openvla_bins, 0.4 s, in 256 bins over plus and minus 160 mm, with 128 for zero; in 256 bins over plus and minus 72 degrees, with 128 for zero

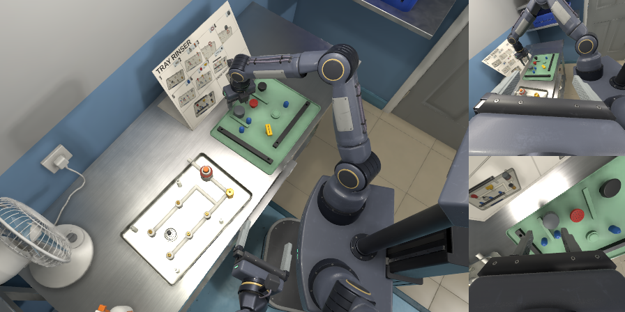R 14 -201 1303, -4 37 93, 89 -40 20, 58. L 81 200 831, 27 -69 67, 85 50 18, 110. Camera 1217, 2 -40 -92

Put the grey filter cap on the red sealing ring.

131 126 143 126 130 131 134 128 128 128 128 128 128 255
